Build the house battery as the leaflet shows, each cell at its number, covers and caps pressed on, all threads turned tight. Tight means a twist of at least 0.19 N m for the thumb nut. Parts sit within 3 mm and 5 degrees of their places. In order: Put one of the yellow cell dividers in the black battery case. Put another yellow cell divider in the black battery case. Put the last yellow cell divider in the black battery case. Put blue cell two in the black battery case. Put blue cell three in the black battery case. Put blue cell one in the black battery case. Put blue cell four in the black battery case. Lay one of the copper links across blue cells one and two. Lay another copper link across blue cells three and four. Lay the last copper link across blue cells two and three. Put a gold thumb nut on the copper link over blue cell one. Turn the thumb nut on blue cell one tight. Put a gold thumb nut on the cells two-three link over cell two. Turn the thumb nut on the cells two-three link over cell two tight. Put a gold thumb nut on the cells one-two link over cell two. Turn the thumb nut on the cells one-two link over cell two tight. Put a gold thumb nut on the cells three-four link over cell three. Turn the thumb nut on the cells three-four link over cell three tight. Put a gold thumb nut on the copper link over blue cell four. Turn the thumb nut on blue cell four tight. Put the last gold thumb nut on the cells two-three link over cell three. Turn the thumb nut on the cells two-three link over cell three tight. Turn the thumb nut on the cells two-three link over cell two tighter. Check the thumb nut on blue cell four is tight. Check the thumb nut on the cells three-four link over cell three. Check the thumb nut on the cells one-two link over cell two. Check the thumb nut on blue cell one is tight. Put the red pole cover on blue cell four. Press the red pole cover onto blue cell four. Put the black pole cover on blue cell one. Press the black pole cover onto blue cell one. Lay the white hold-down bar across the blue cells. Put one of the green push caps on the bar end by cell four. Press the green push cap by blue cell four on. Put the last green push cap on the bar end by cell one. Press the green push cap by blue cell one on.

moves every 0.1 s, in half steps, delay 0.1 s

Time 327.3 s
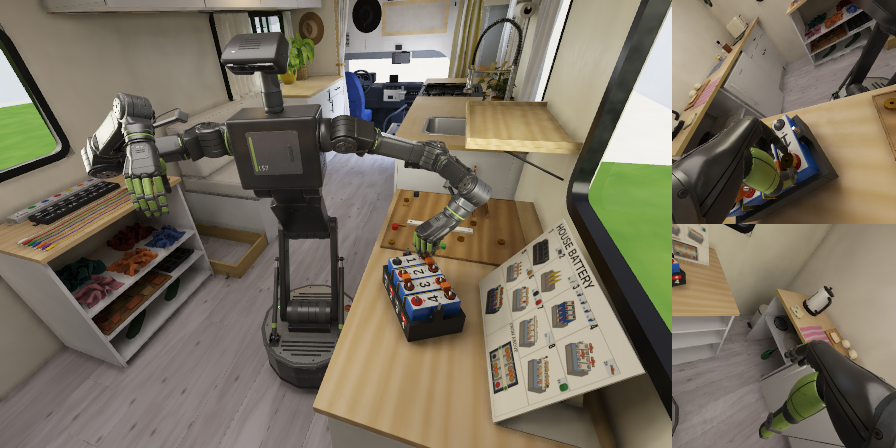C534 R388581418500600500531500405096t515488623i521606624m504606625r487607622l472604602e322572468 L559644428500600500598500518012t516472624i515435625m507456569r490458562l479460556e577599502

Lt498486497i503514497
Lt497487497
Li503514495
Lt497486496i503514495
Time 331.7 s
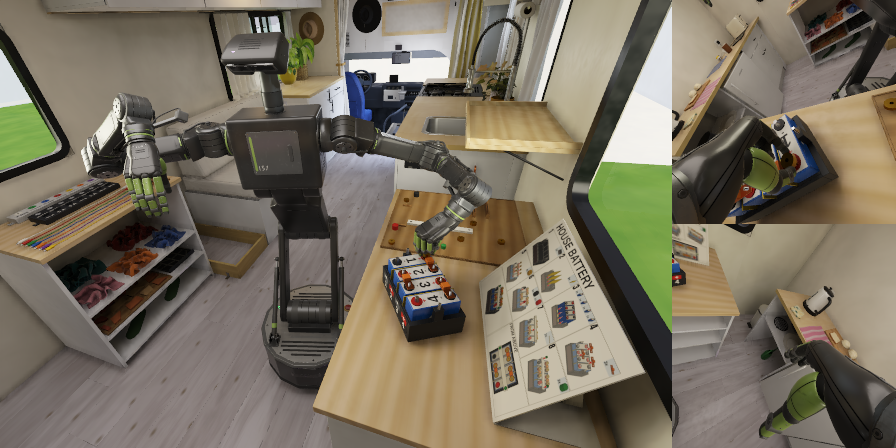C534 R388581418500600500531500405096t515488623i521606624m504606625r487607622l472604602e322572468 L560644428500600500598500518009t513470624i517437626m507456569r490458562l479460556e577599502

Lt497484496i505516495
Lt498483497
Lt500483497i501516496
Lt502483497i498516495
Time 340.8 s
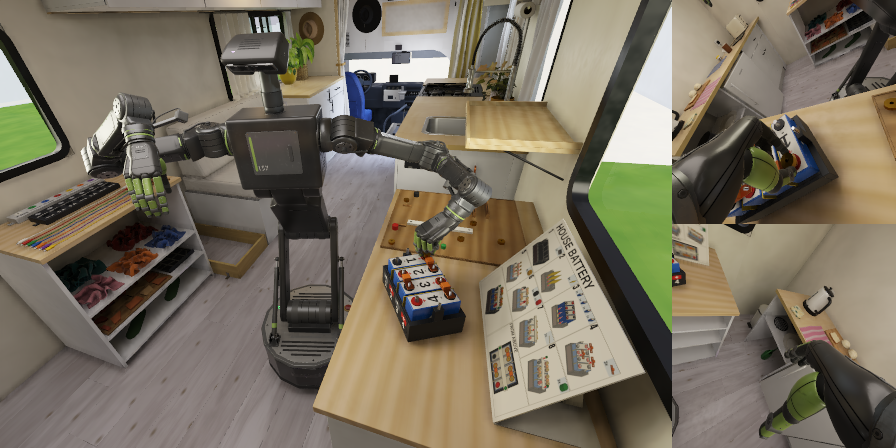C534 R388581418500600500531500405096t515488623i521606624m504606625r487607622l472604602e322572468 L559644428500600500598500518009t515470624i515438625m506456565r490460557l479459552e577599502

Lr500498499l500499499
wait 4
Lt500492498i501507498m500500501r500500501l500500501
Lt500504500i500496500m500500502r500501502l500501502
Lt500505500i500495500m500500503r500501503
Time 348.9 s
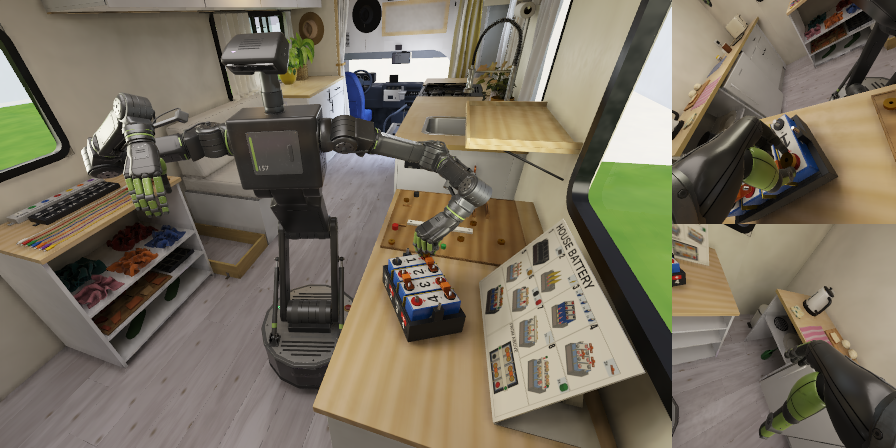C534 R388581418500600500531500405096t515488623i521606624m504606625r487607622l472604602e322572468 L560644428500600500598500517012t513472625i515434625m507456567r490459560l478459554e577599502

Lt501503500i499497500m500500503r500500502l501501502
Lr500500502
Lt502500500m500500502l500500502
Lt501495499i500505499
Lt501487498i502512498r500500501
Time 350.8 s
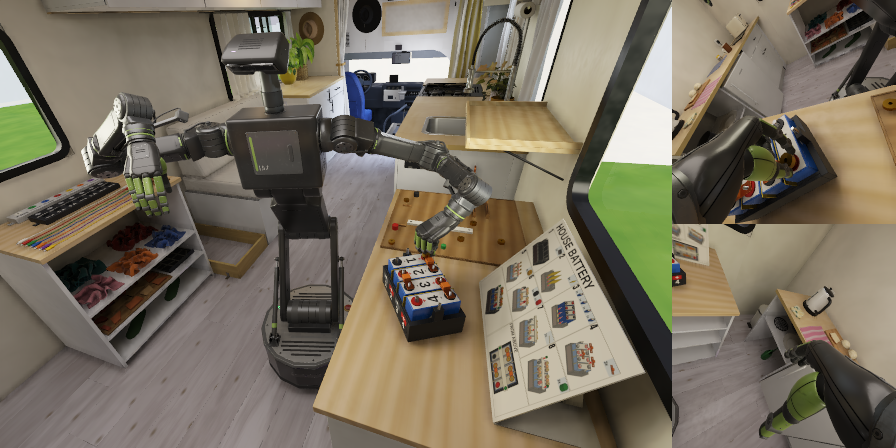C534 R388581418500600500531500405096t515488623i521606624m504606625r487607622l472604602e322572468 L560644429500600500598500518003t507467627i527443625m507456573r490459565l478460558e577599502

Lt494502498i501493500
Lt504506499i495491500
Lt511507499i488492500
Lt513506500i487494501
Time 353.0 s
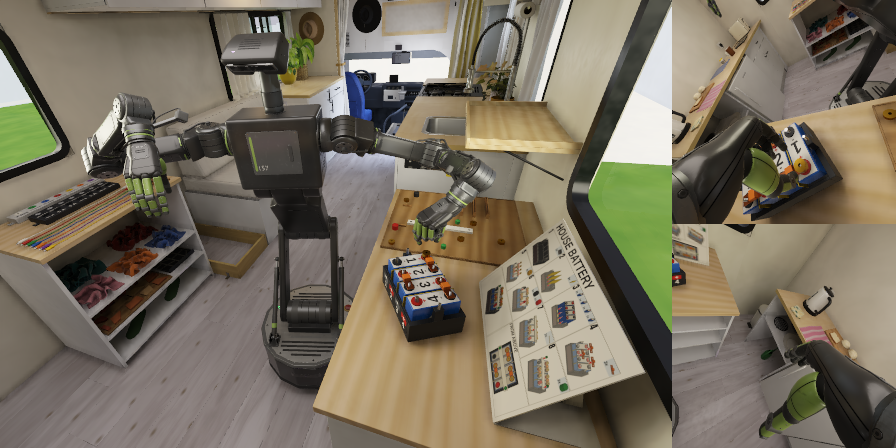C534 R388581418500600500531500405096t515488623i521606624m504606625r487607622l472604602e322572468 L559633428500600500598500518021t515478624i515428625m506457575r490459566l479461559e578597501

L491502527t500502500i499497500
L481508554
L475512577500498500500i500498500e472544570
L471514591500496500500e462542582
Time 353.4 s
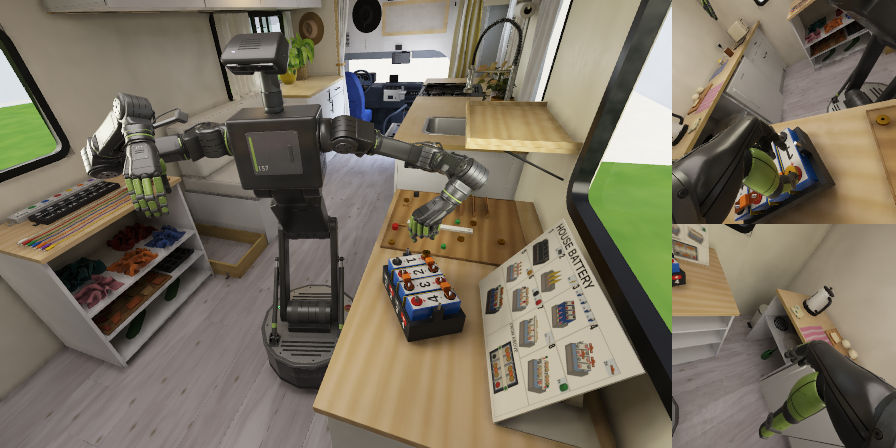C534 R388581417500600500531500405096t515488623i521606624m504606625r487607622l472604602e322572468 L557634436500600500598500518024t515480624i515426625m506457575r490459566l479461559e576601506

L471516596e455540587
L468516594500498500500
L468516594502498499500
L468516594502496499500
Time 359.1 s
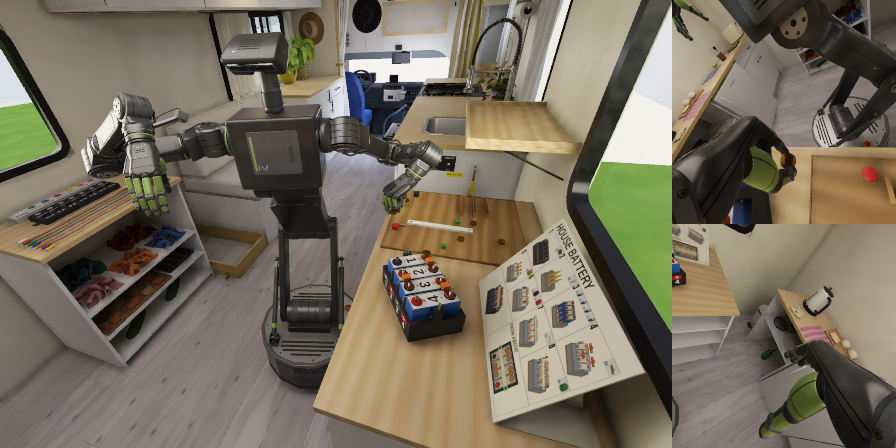C534 R388581418500600500531500405096t515488623i521606624m504606625r487607622l472604602e322572468 L543632477500600500597499523009t515470624i515437625m506455563r490458556l478458551e552610544

L494474408
L493496394501502502500
L493506392
L493508392498502501500
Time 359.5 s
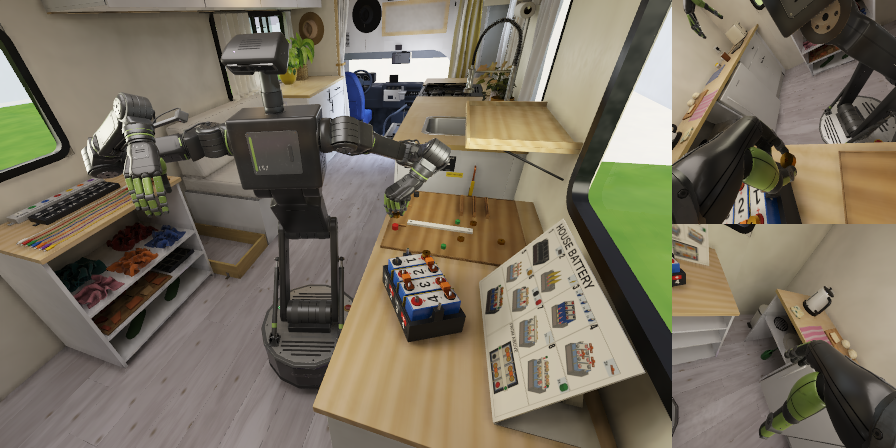C534 R388581418500600500531500405096t515488623i521606624m504606625r487607622l472604602e322572468 L542630455500600501598500521009t515470624i515437625m506455563r490458556l478458551e568606525

L493508394497504499500e553456406
L493508394e547446406
L493508394498502501500e539440407
L493508394498502501500e532424401
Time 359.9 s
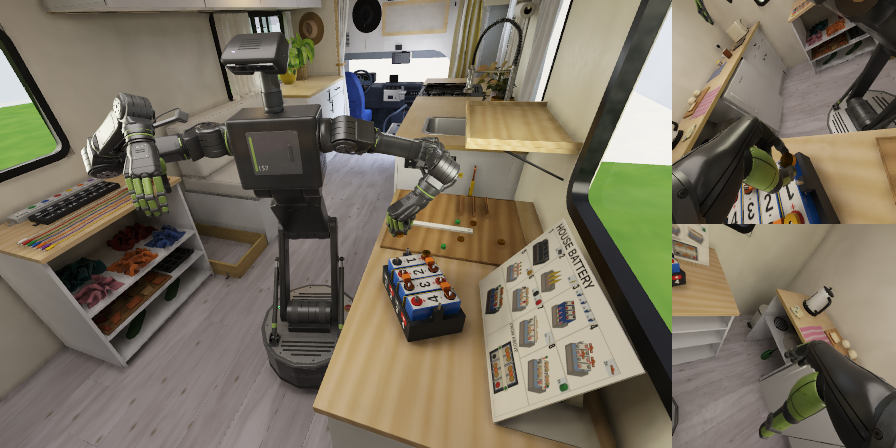C534 R388581418500600500531500405096t515488623i521606624m504606625r487607622l472604602e322572468 L541632432500600501598500518009t515470624i515437625m506455563r490458556l478458551e578595504

L492508396498502501500e523408400
L495506410
L498504430496500499500
L499502462
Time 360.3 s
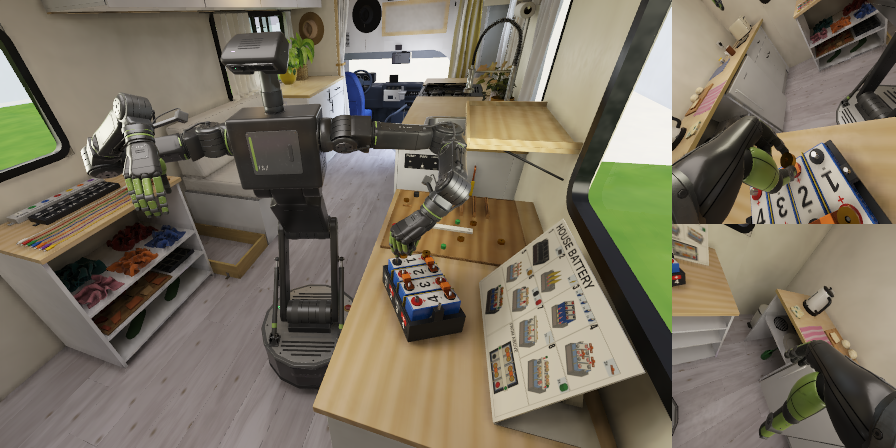C534 R388581417500600500531500405096t515488623i521606624m504606625r487607622l472604602e322572468 L540634412500600501599500517009t515470624i515437625m506455563r490458556l478458551e581574484

L500500487497500499500
hold
L501498502
hold
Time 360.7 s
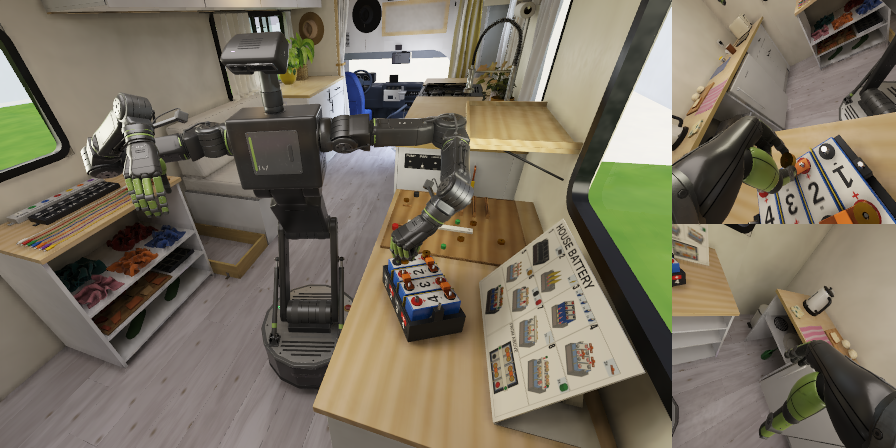C534 R388581418500600500531500405096t515488623i521606624m504606625r487607622l472604602e322572468 L540634411501600500599499517009t516470624i515437625m506455563r490458556l478458551e581571482

hold
L497496503
hold
hold
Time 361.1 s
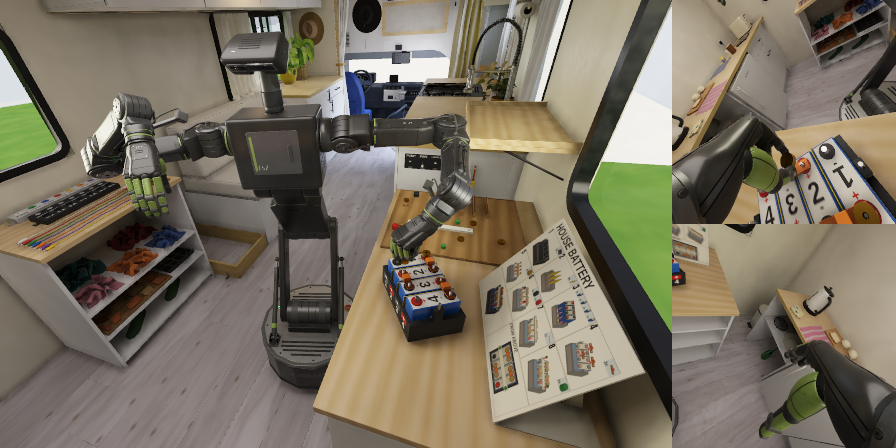C534 R388581417500600500531500405096t515488623i521606624m504606625r487607622l472604602e322572468 L540634411501600500599499517009t516470624i515437625m506455563r490458556l478458551e581572482

hold
L499498503
hold
L499508503
L499526504t500486496r500499499
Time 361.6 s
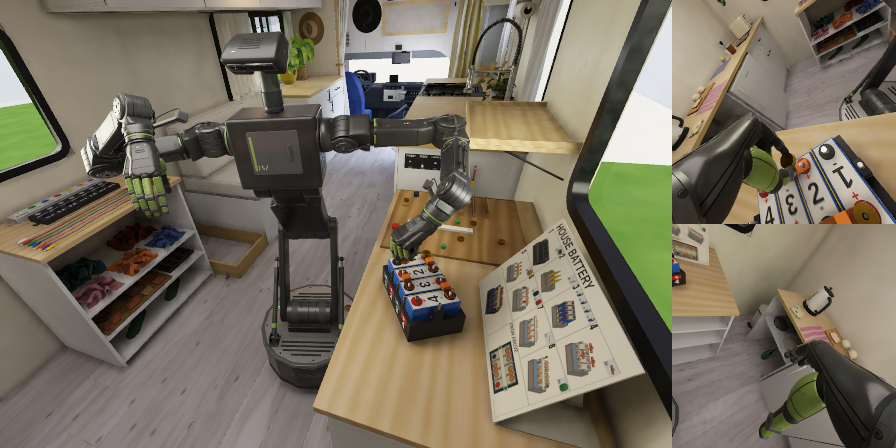C534 R388581418500600500531500405096t515488623i521606624m504606625r487607622l472604602e322572468 L540635411501600500599499517009t516470624i515437625m506455563r490458556l478458551e581571482

L499532504499502503500
L499522504
L499510503500500500500
hold
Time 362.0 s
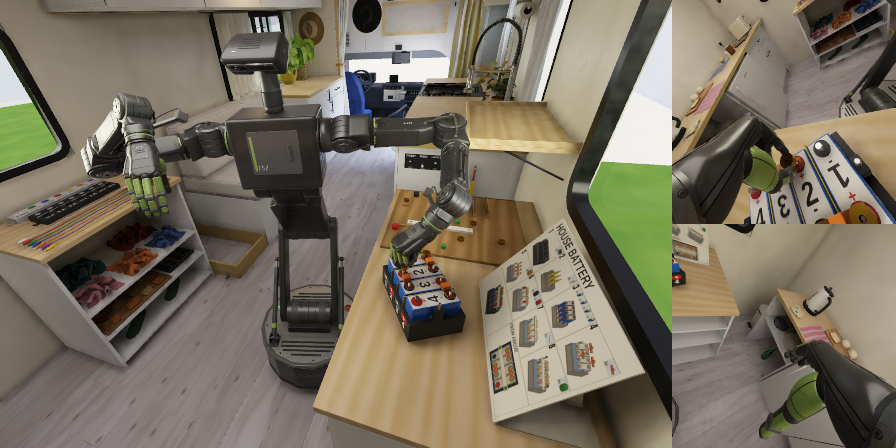C534 R388581417500600500531500405096t515488623i521606624m504606625r487607622l472604602e322572468 L540640411500600500599500516009t515470624i515437625m506455563r490457556l478458551e581571481

hold
hold
L499498503
L499500503
L497502503
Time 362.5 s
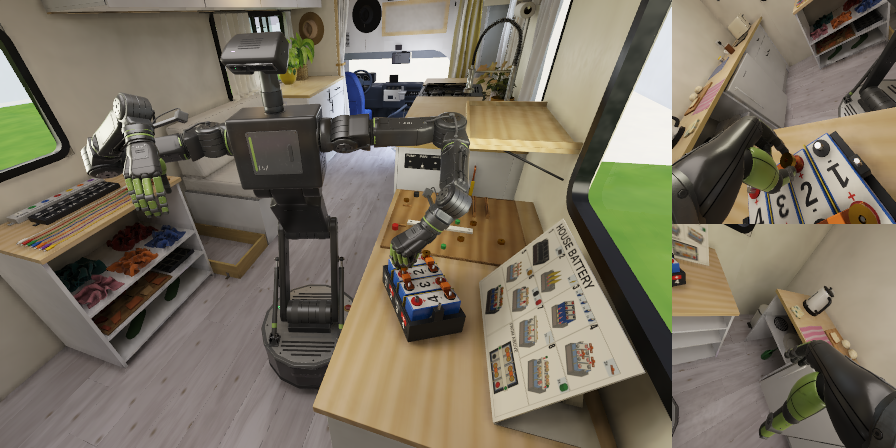C534 R388581418500600500531500405096t515488623i521606624m504606625r487607622l472604602e322572468 L540641411500600500599500516009t515470624i515437625m506455563r490457556l478458551e581570481

L499504503
L499506503
L499508503497498499500
L499506503
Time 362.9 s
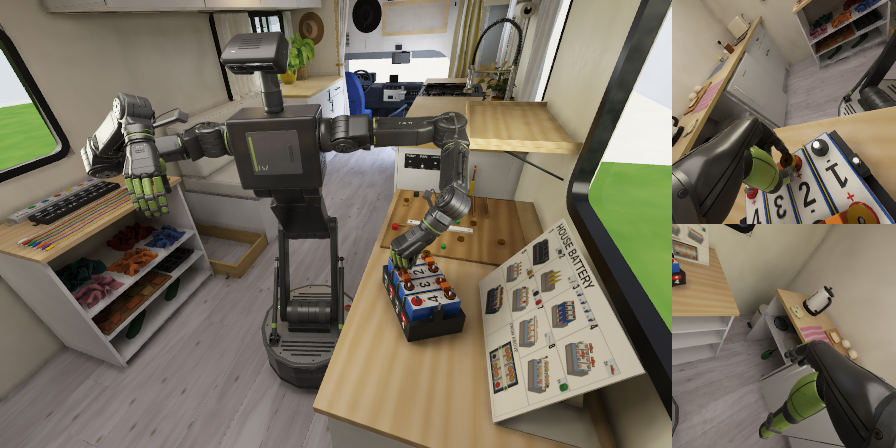C534 R388581417500600500531500405096t515488623i521606624m504606625r487607622l472604602e322572468 L540643411501600499599500517009t515470624i515437625m506455563r490457556l478458551e581570481

L499504503500500500500
hold
L499498503500500500500
hold
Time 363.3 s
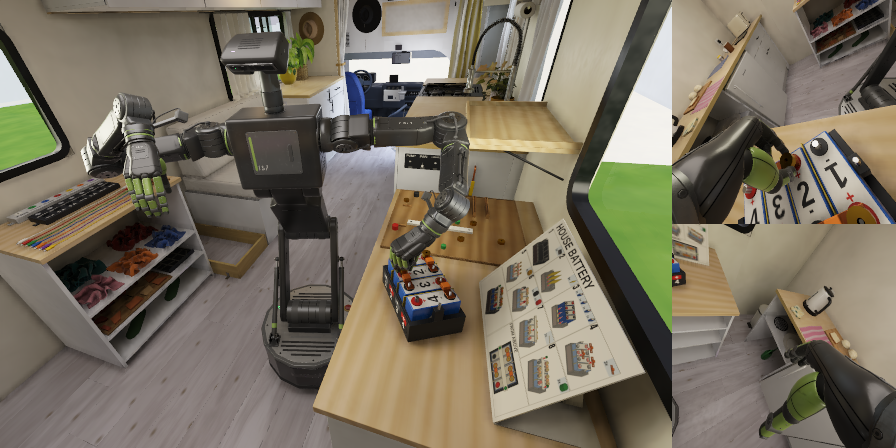C534 R388581418500600500531500405096t515488623i521606624m504606625r487607622l472604602e322572468 L540643411500600499599500517009t514470624i515437625m506455563r490457556l478458551e581570480

Lt502485496
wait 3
Lt501487496i502513496
Lt501495499i501504499m500500501r500500501l500500501
Lt500505500i500495500m500500502r500501502l500501502
Lm500500503r500501503
Lm500500503l501501502
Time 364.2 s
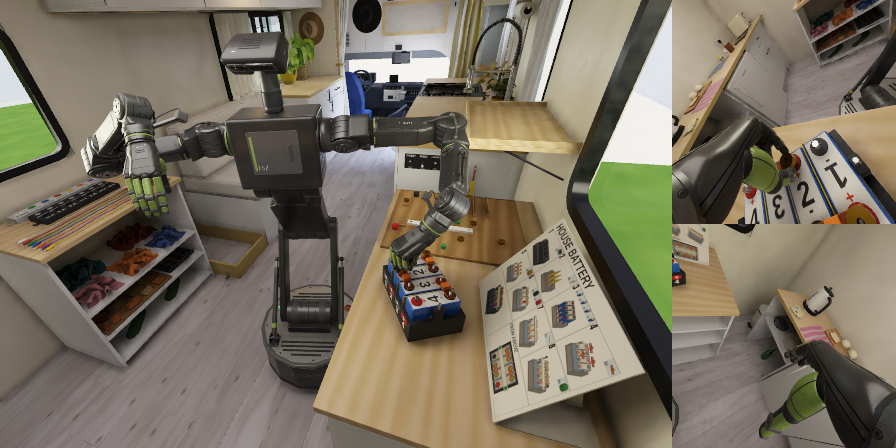C534 R388581418500600500531500405096t515488623i521606624m504606625r487607622l472604602e322572468 L540643412500600499599500517014t514473624i515434625m506455565r490458558l478459552e581570480

Lr500500502
Lm500500502l501500502
Lt500498500i500502500r500500501
Lt501493499i501507499m500500502r500500501
Lt501487498i501513498
Lt501484497i502516497l500500501
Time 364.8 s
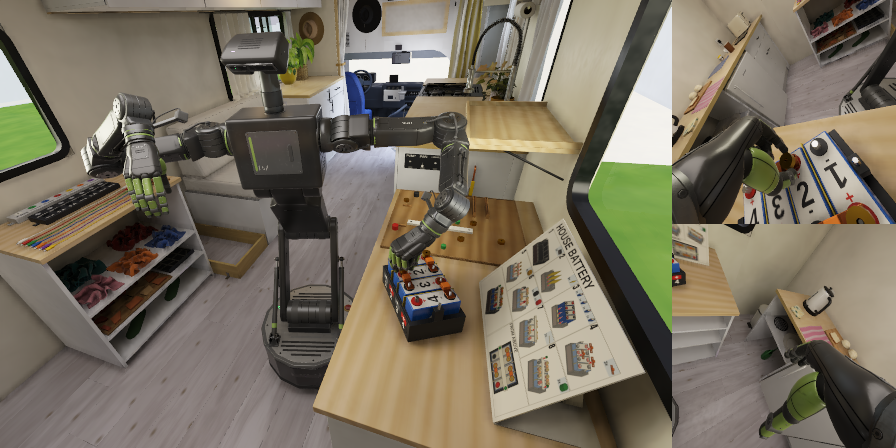C534 R388581418500600500531500405096t515488623i521606624m504606625r487607622l472604602e322572468 L540643412500600499599500517011t515471624i516436625m506455568r490458560l479459555e581570480

Lt498486497i502514496r500500501
Li503514496m500500501
Lt497486496i503514495
Lt498485496i504514495
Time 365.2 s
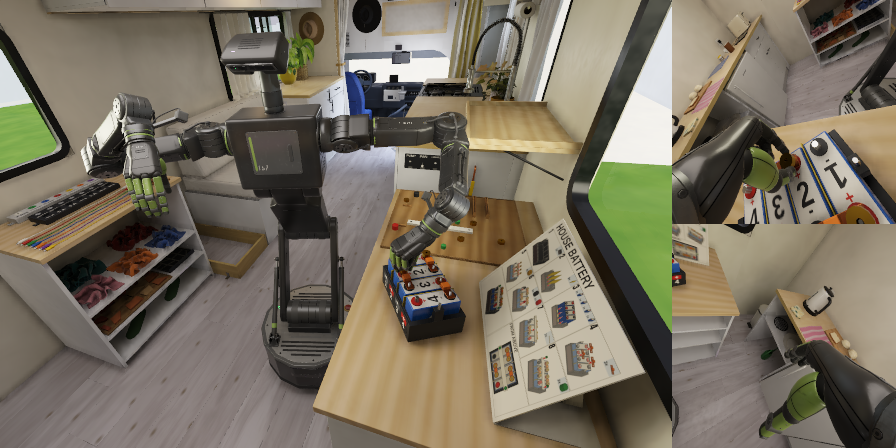C534 R388581418500600500531500405096t515488623i521606624m504606625r487607622l472604602e322572468 L540643412500600499599500517009t513470624i516437626m506455569r490458561l479460555e581570480

Lt498484496i504515495
Lt499483497
Lt500483497i501515496
Lt502483498i500515496
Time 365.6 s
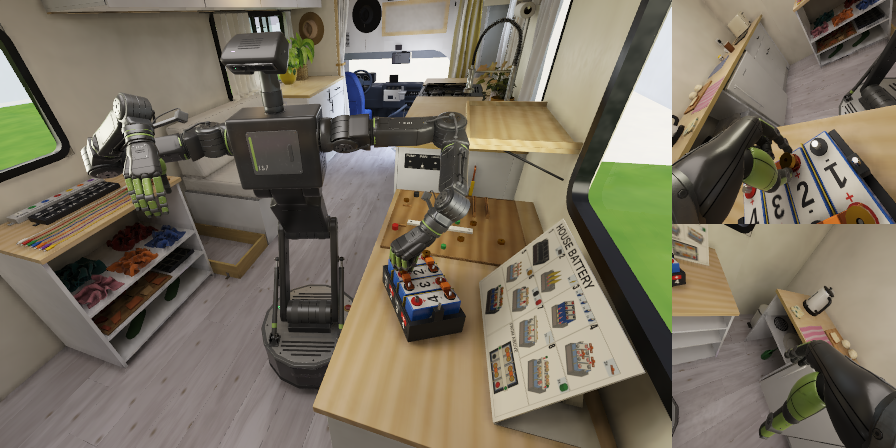C534 R388581417500600500531500405096t515488623i521606624m504606625r487607622l472604602e322572468 L540643412500600499599500517006t507469624i523439625m506455569r490458561l479459556e581570480

Lt503483497
Lt496497500i503502500
Lt495500499i504499499
Lt496501499i504498499
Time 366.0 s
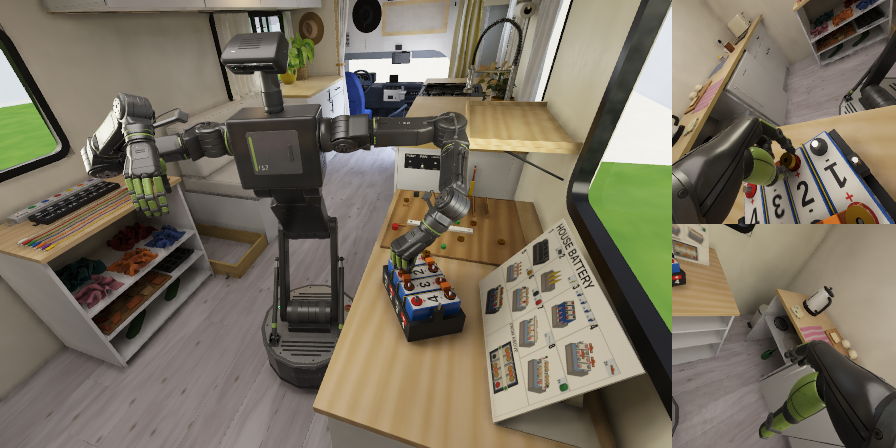C534 R388581418500600500531500405096t515488623i521606624m504606625r487607622l472604602e322572468 L540643412500600499599500517002t502466625i527442626m506455569r490458561l479459556e581570480

Lt500504499i499495499
Lt506506499i493493500
Lt511507500i487493501
Lt512505500i488495500
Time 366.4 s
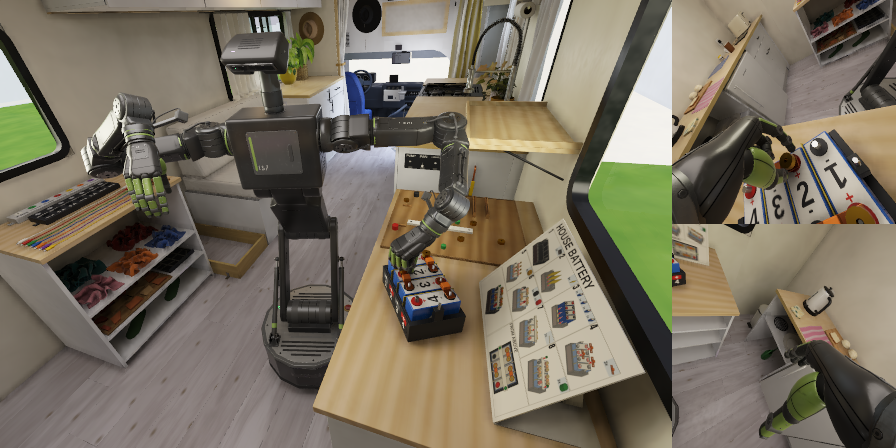C534 R388581418500600500531500405096t515488623i521606624m504606625r487607622l472604602e322572468 L540643411500600499599500517008t502469624i527437625m506455569r490458561l479459556e581570480

Lt508499500i493502500
Lt504490498i498510498
Lt502485497i501515497
Lt499486497i502515496
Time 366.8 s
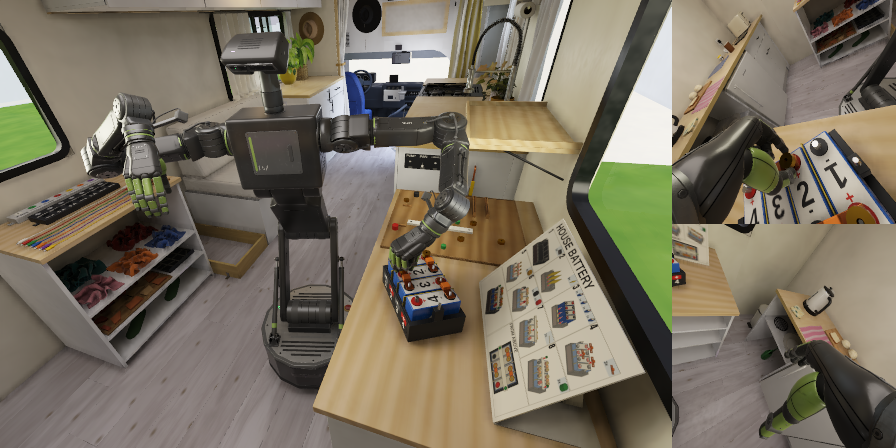C534 R388581418500600500531500405096t515488623i521606624m504606625r487607622l472604602e322572468 L540643411500600499599500517011t514471624i516436625m506455569r490458561l479459556e581570480

hold
Lt498486497i503514496
Lt498485496
Lt498484496i504515495
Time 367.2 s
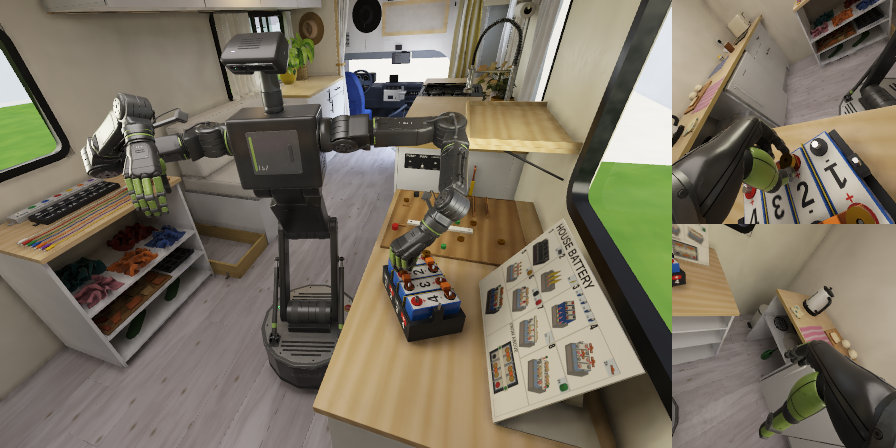C534 R388581418500600500531500405096t515488623i521606624m504606625r487607622l472604602e322572468 L540643412500600499599500517008t511470624i518437625m506455569r490458561l479459556e581570480

Lt499484496i504515495
Lt499483497i503516496
Lt501483497
Lt503483497i499516495
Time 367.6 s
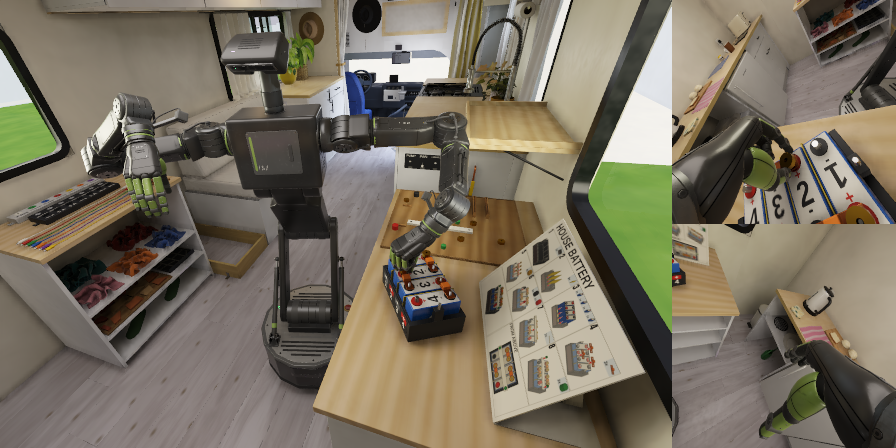C534 R388581417500600500531500405096t515488623i521606624m504606625r487607622l472604602e322572468 L540643412500600499599500517004t505467624i524440626m506455569r490458561l479459556e581570480

Lt497497500i503503500
Lt496499500i505500500
Lt495500500i504498500
Lt498502499i501497499
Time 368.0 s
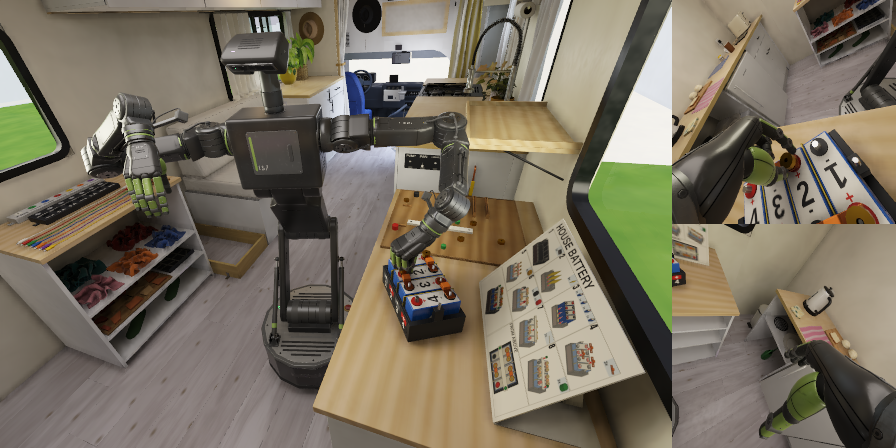C534 R388581418500600500531500405096t515488623i521606624m504606625r487607622l472604602e322572468 L540643412500600499599500517003t501467625i530441626m506455569r490458561l479459556e581570480

Lt504505499i495494499
Lt510507499i489493499
Lt513507500i487494500
Lt510502500i491499500
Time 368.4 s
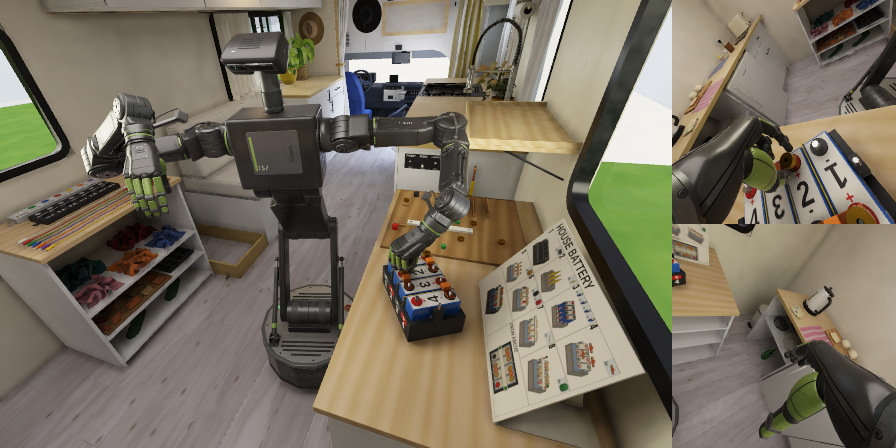C534 R388581417500600500531500405096t515488623i521606624m504606625r487607622l472604602e322572468 L540643411500600499599500517013t509473624i520434625m506455569r490458561l479459556e581570480

Lt505494499i496507499
Lt502486497i500514497
Lt502484497i502515497
Lt498486497
Li503514496
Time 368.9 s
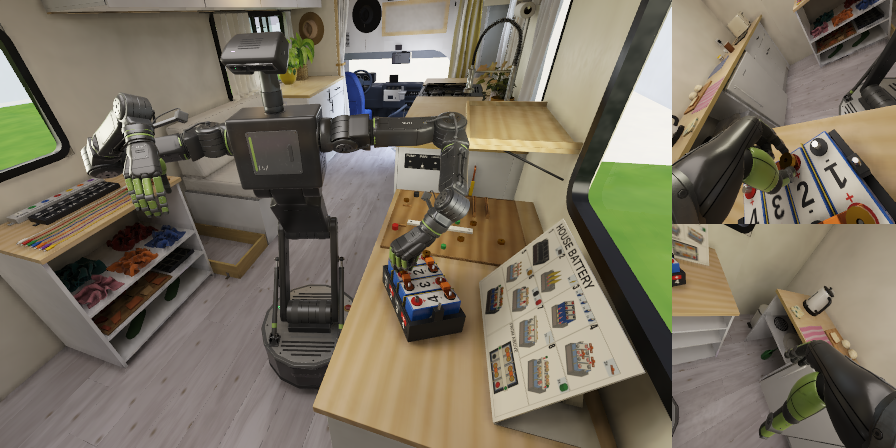C534 R388581418500600500531500405096t515488623i521606624m504606625r487607622l472604602e322572468 L540643411500600499599500517009t514470624i516437625m506455569r490458561l479459556e581570480

Lt498486496
Lt498485496i503515495
Lt499484496i504515495
Lt499483497
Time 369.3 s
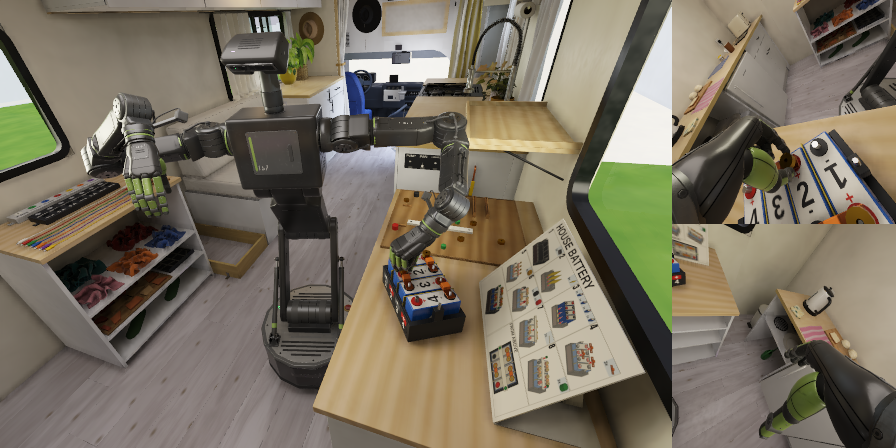C534 R388581418500600500531500405096t515488623i521606624m504606625r487607622l472604602e322572468 L540643412500600499599500517008t511470624i518437626m506455569r490458561l479459556e581570480

Lt500483497i502516495
Lt502483497
Lt503483497i499515496
Lt496498500i503502500
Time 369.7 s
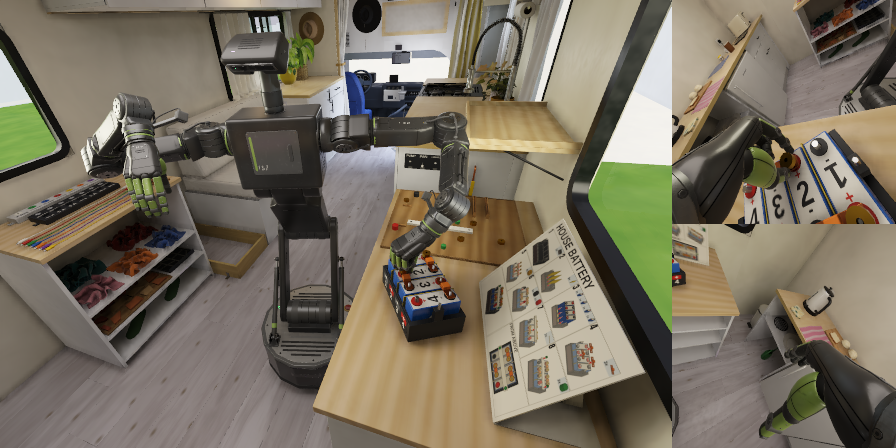C534 R388581417500600500531500405096t515488623i521606624m504606625r487607622l472604602e322572468 L540643411500600499599500517004t504467624i525441625m506455569r490458561l479459556e581570480

Lt495500500i505499500
Lt497502500i503497500
Lt501504500i498494500
Lt507507499i491493500
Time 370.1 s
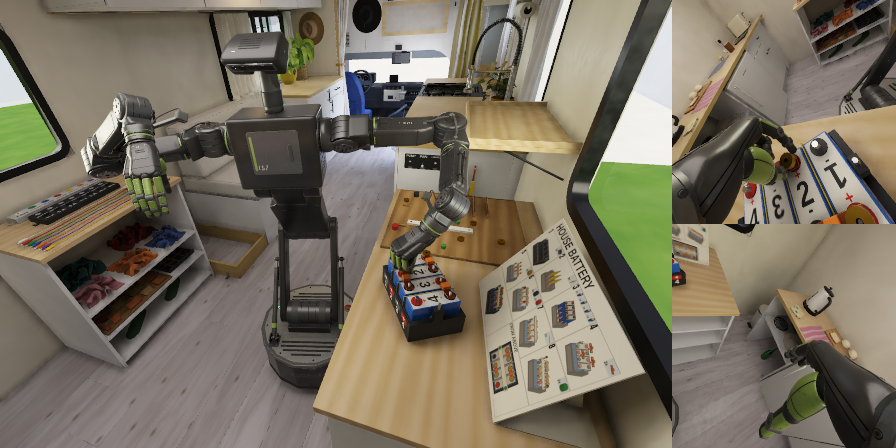C534 R388581418500600500531500405096t515488623i521606624m504606625r487607622l472604602e322572468 L540643412500600499599500517005t500467625i530440626m506455569r490458561l479459556e581570480

Lt512507499i487494500
Lt512504499i489497499
Lt507497499i494504499
Lt504489498i499511498
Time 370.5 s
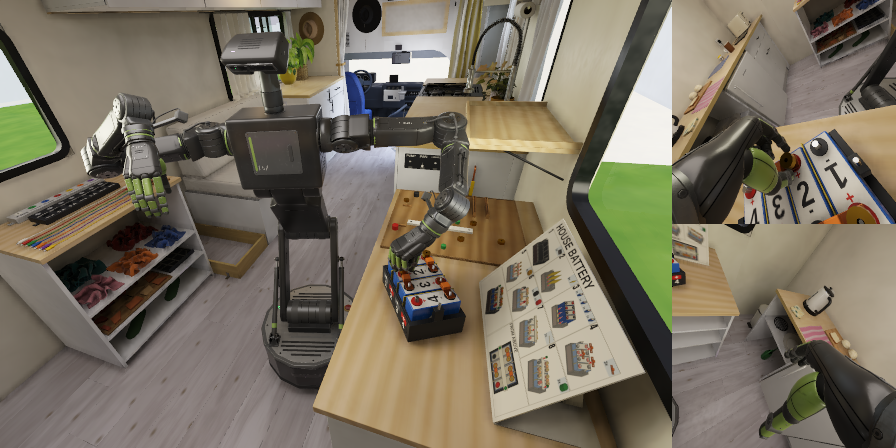C534 R388581417500600500531500405096t515488623i521606624m504606625r487607622l472604602e322572468 L540643411500600499599500517014t513474624i517434625m506455569r490458561l479459556e581570480

Lt502484497i501515497
Lt499486497i502515496
hold
Lt498486497i503514496
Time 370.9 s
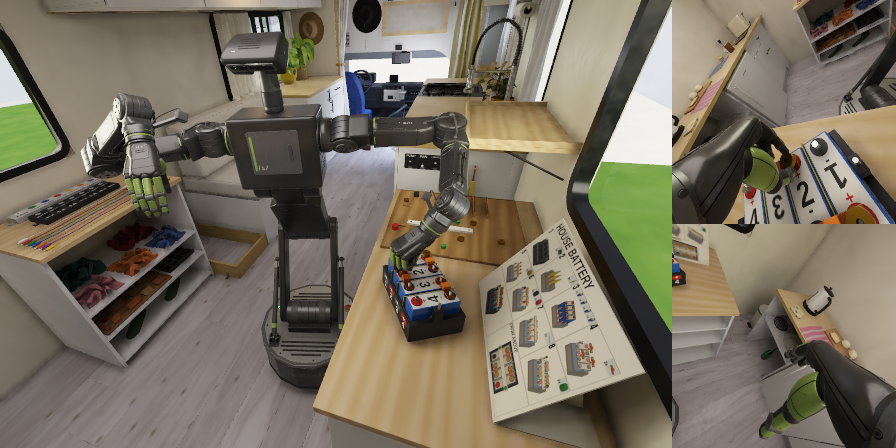C534 R388581418500600500531500405096t515488623i521606624m504606625r487607622l472604602e322572468 L540643412500600499599500517009t513470624i516437625m506455569r490458561l479459556e581570480

Lt498485496i504515495
Lt498484496i504515495
Lt499483496i504516495
Lt500483497
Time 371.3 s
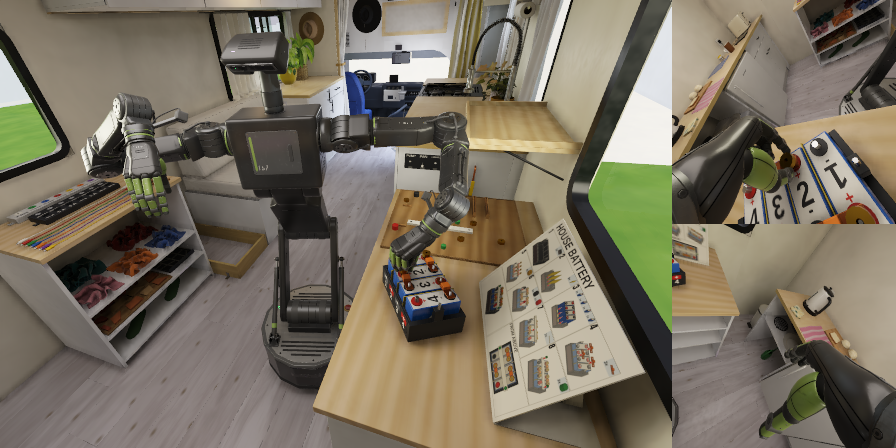C534 R388581417500600500531500405096t515488623i521606624m504606625r487607622l472604602e322572468 L540643412500600499599500517008t509469624i520438625m506455569r490458561l479459556e581570480

Lt501482498i501516496
Li499516496
Lt497497500i503503500
Lt496500499i504499499
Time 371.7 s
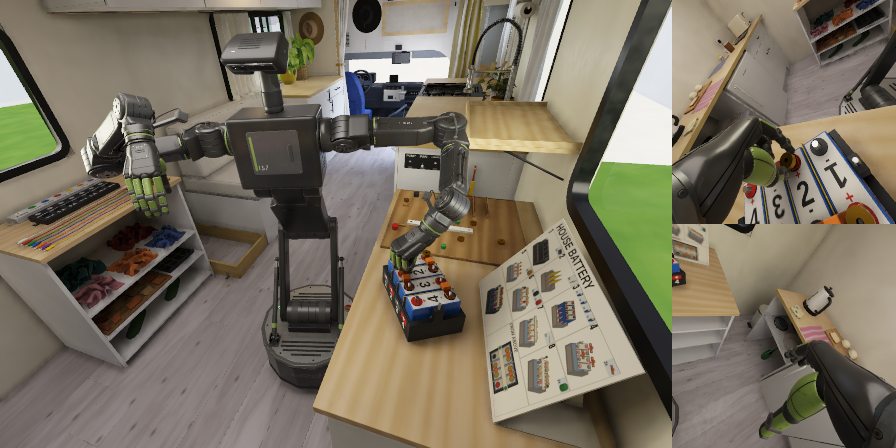C534 R388581418500600500531500405096t515488623i521606624m504606625r487607622l472604602e322572468 L540643411500600499599500517002t503466625i527442626m506455569r490458561l479459556e581570480

Lt496501499
Lt499503499i500496499
Lt505506499i494493500
Lt511507500i489492501
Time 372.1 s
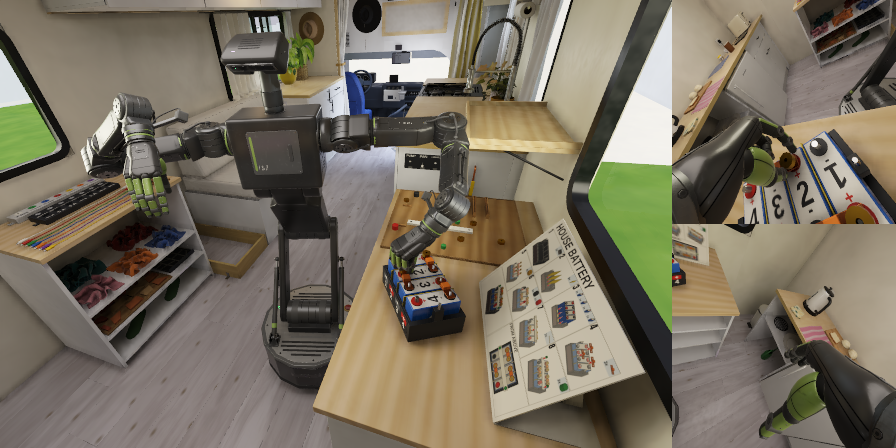C534 R388581418500600500531500405096t515488623i521606624m504606625r487607622l472604602e322572468 L540643412500600499599500517005t500467624i530440625m506455569r490458561l479459556e581570480

Lt513506500i487494500
Lt509500500i491501500
Lt505492498i497509498
Lt502485497i500515497
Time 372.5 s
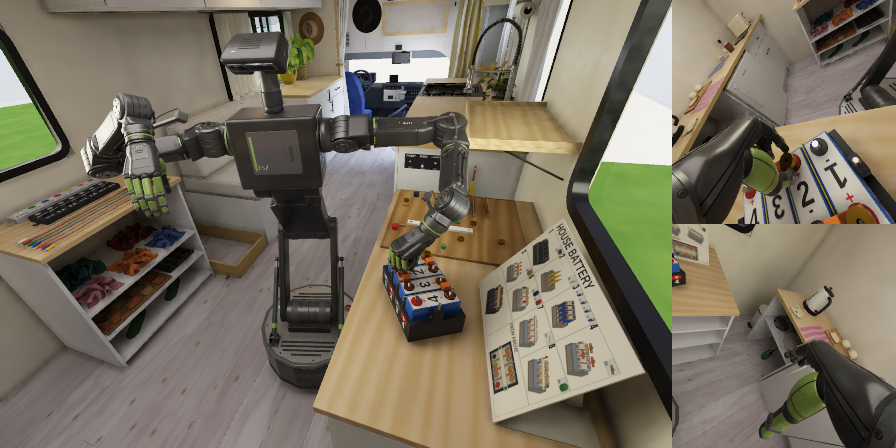C534 R388581417500600500531500405096t515488623i521606624m504606625r487607622l472604602e322572468 L540643411500600499599500517013t514473624i516434625m506455569r490458561l479459556e581570480

Lt499485497i502516496
hold
Lt498486497i503515496
Lt498485496i504515495
